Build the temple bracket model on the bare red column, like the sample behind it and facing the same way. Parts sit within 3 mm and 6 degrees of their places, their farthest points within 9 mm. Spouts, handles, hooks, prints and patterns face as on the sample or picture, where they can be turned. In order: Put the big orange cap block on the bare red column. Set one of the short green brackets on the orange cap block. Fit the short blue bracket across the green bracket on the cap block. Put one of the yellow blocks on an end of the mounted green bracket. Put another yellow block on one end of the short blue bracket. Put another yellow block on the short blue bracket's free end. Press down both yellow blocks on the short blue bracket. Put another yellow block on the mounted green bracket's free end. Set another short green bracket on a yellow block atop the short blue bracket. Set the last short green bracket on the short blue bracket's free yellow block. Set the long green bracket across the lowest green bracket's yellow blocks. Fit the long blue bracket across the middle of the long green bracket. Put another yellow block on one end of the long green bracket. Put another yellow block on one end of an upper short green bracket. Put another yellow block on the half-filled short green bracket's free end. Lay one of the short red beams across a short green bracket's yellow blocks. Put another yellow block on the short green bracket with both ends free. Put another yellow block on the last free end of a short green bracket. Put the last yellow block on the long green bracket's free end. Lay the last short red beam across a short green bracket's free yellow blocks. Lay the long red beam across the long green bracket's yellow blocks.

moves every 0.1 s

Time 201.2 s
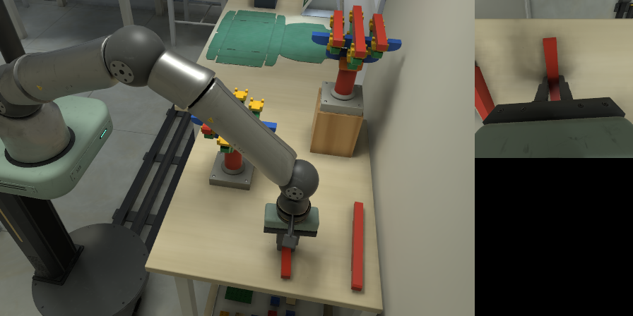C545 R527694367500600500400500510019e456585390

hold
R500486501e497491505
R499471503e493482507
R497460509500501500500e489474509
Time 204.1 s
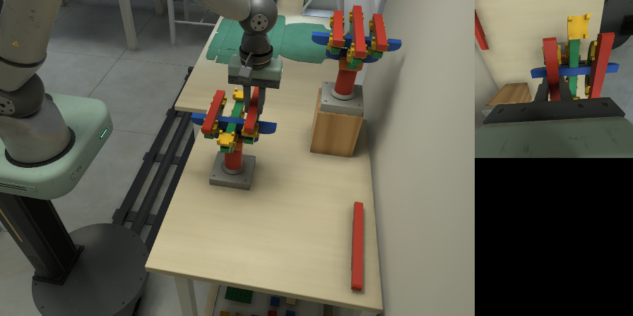C545 R508641425501600502402501518019e426544420

R500509500
R500508500
R499508500
R498509500
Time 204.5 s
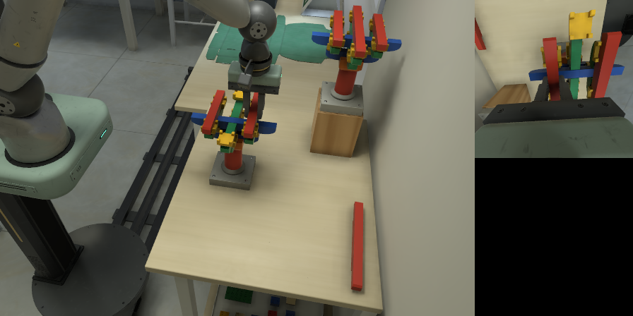C545 R508644425501600502402501518019e427545419

R497509500
R497509501
R498508500
hold
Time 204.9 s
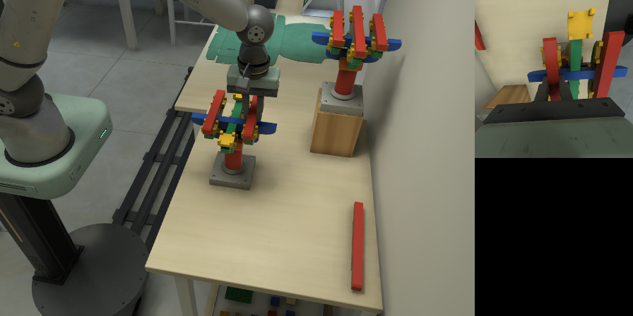C545 R508646425502600502402502518019e427545420

R499503500
R500499500
R501499500
hold
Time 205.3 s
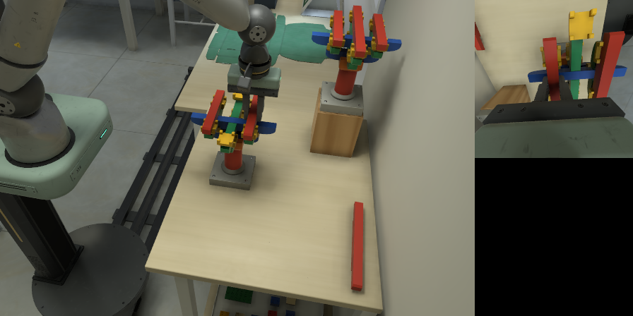C545 R508646425501600502402501518019e428545419

hold
R500500500500500500512
hold
hold
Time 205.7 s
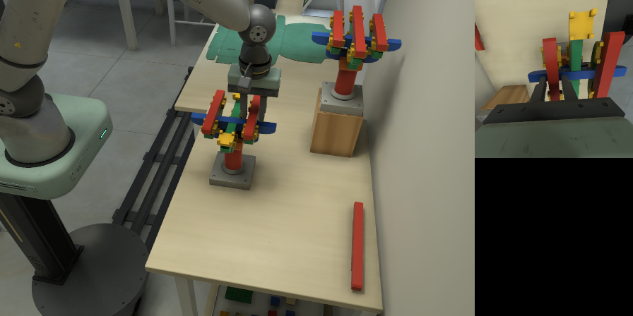C545 R508646425501600502402501518031e428545419

hold
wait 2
R500488500
R502476498
R510475489
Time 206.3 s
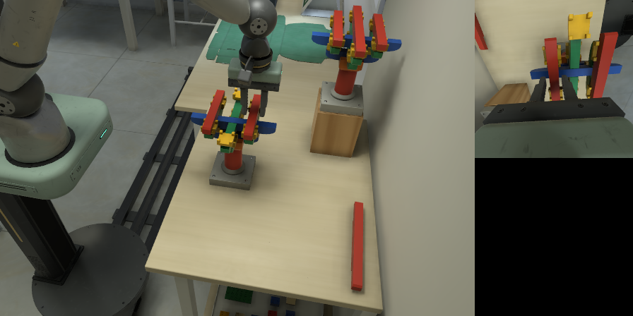C545 R509640425501600502402501518031e426544419

R519482480
R529492471499500498500
R536501465497501495500
R539511463496501493500
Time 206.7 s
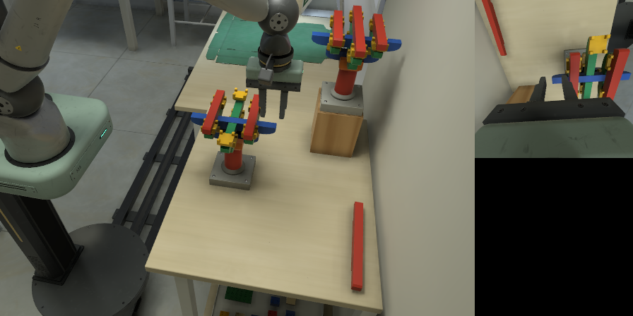C545 R521636413505600500402505519031e432549416

R539517466496501491500
R538521468496501491500e523520494
R538524468497501491500
R537527470497501492500
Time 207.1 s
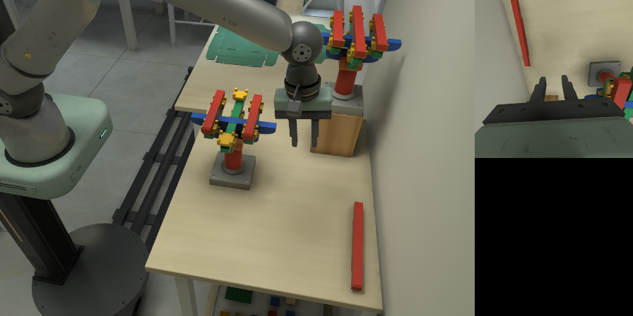C545 R538645398517598494404518520031e443558412

R535529470498501492500
R535531472499501492500
R534531472499501493500
R533533473499501494500
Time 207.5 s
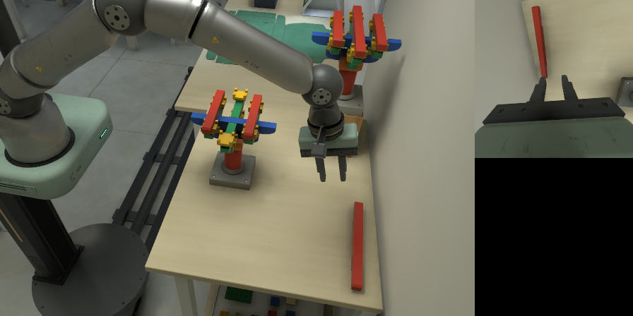C545 R553658385527596492406528521031e453572405

R531535473500501494500
R529536474501501495500
R526536476
R520535481500500498500
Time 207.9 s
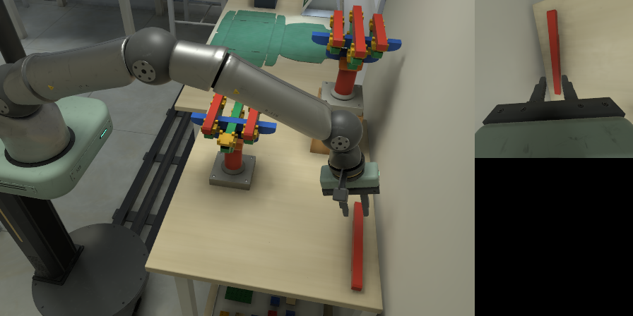C545 R566673373532594492408533522031e463593398

R513531487
R507522492
R503514497
R501506500
